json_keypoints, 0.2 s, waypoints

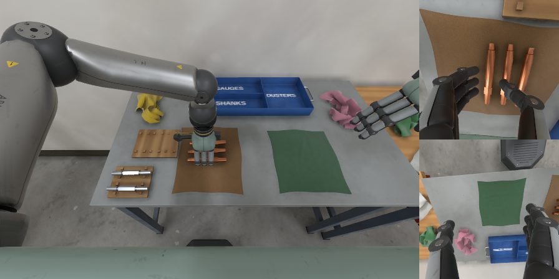R 405 -446 288, 0 0 -100, 0 100 0, 126, tips 0 -75 145, 23 74 147, 0 74 147, -23 74 147. L 467 16 50, -1 0 -100, 100 -1 -1, 36, tips 0 28 145, 23 -26 146, 0 -26 146, -23 -26 146. Base. Head 0 54. Camera 128 -2 625, 58 0 -81, 0 -100 0
{"right": {"points": [405.7, -445.8, 407.7, 405.5, -518.6, 287.6, 405.5, -372.5, 287.9], "thumb": [0.0, -75.3, 145.1], "index": [23.0, 73.6, 146.7], "middle": [0.0, 73.6, 146.7], "ring": [-23.0, 73.6, 146.7]}, "left": {"points": [468.0, 16.4, 170.1, 494.8, 16.1, 49.9, 438.7, 16.6, 50.4], "thumb": [0.0, 27.5, 144.8], "index": [23.0, -26.4, 146.4], "middle": [0.0, -26.3, 146.3], "ring": [-23.0, -26.0, 146.2]}, "base": [0.0, 0.0, 0.000], "head": [-0.001, 0.949]}

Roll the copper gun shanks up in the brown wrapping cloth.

{"right": {"points": [405.3, -445.5, 407.9, 405.1, -518.5, 287.9, 405.1, -372.4, 287.9]}, "left": {"points": [470.0, 16.4, 171.4, 499.3, 16.1, 51.1, 438.3, 16.7, 51.7], "thumb": [0.0, 29.5, 144.8], "index": [23.0, -27.4, 146.4], "middle": [0.0, -28.3, 146.3], "ring": [-23.0, -28.0, 146.2]}, "base": [0.0, -0.1, 0.000], "head": [-0.003, 0.949]}
